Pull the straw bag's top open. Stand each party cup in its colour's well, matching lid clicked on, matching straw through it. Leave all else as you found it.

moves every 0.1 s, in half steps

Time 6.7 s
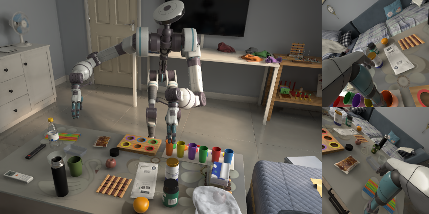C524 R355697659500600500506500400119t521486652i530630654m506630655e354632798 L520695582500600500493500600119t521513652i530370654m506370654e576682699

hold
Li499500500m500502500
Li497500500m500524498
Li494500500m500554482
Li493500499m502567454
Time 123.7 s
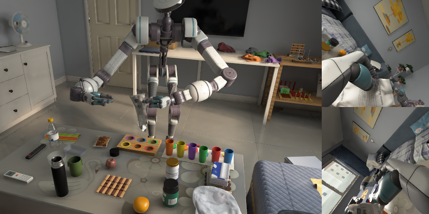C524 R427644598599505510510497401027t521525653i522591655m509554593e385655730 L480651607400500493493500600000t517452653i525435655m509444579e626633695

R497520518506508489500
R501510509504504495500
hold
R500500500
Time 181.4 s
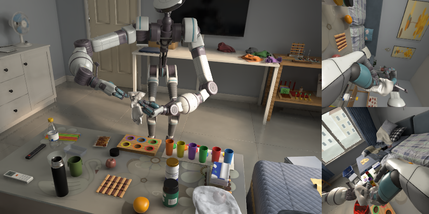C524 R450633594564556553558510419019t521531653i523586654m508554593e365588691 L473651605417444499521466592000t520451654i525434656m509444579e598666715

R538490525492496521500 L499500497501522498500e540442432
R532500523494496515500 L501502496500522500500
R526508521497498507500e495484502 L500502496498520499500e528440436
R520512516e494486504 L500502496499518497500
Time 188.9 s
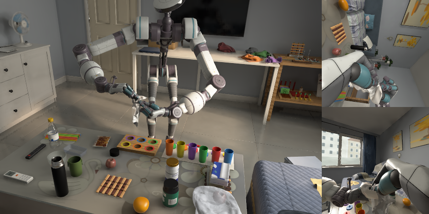C524 R465646611580560493538441429000t521551654i525566656m509554589e352603723 L473651604418444515538466586000t514448653i526437655m509444579e607648695

R502500501t505536483m500500496
Rm500500496
R503502499m500500496
Rm500500496
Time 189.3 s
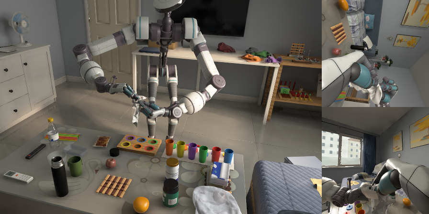C524 R465646611580560493538440429000t521551654i525566656m509554583e352604723 L473651604418444515538466586000t514448653i526437655m509444579e607648695

R502500501m500500496
Rm500501497
hold
Rm500502499
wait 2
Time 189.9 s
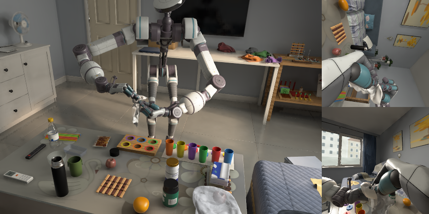C524 R466646611580560493538440429000t521551654i525566656m509556579e352604723 L473651604418444515538466586000t514448653i526437655m509444579e607648695

hold
hold
hold
hold
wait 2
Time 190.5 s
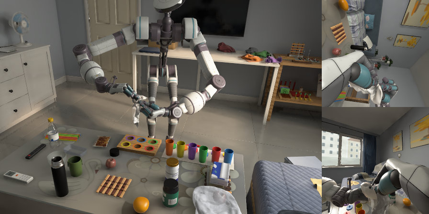C524 R466646611580560493538440429000t521551654i525566656m509556579e352604723 L473651604418444515538466586000t514448653i526437655m509444579e607648695

hold
hold
hold
hold
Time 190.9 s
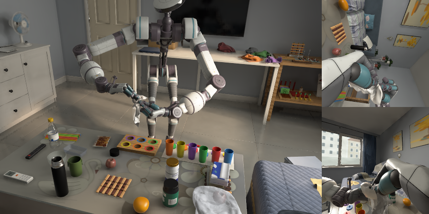C524 R466646611580560493538440429000t521551654i525566656m509556579e352604723 L473651604418444515538466586000t514448653i526437655m509444579e607648695

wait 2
Rt504528487i505472487m500499502
Rt502509495i501490496m500498508
Rt501493499i499506499m500500510
Rt501490500i499510500m500501509
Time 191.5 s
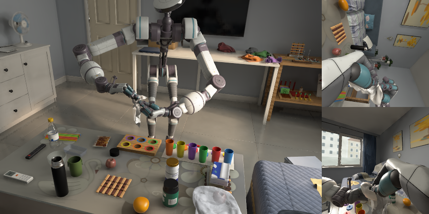C524 R466646611580560493538440429000t520549653i525567655m509554586e352604723 L473651604418444515538466586000t514448653i526437655m509444579e607648695

Rt502489500i499511499m500500507
Rt501493500i499507500
Rt500498500i500502500
Ri500499501
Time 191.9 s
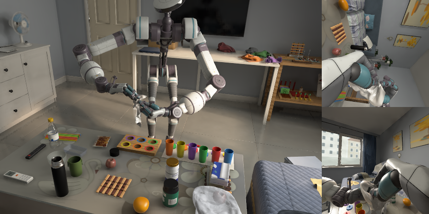C524 R466646611580560493538441429005t522540653i524577655m509554593e352604723 L473651604418444515538466586000t514448653i526437655m509444579e607648695

hold
Ri500499500
R500500500499502497500
R502500501496504494500
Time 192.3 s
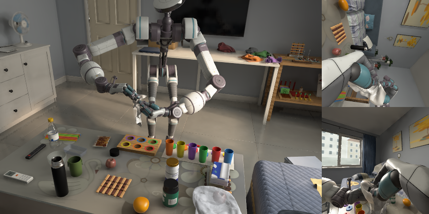C524 R466646611581559491536440429004t521540653i524575655m509554593e352604723 L473651604418444515538466586000t514448653i526437655m509444579e607648695

R504500500493506491500
R504500500492510488500
R504500500490512486500
R504500500490512486500
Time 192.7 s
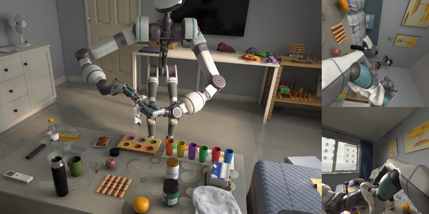C524 R467645610584551482526432431004t521540653i524575655m509554593e353612728 L473651604418444515538466586000t514448653i526437655m509444579e607648695

R504500500492508486500
R504500500493506489500
hold
R500500500499502497500
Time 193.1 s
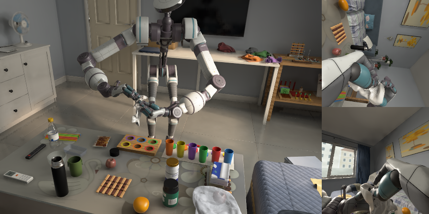C524 R467645610586545477519429433004t521540653i524575655m509554593e356621732 L473651604418444515538466586000t514448653i526437655m509444579e607648695

hold
Ri500499500
Rt500504500i500496500
Ri500495500
Rt500504500i501495500
